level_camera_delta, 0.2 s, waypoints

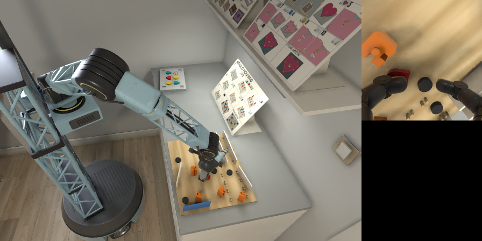R 157 934 576, 15 97 21, 52 -25 81, 46, tips 0 -36 157, 30 124 157, 0 34 160, -30 124 157. Camera 966, 1 71 70, 100 -1 0

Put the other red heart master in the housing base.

R483502514501500501501t500499501i500500500m500500500r500500501
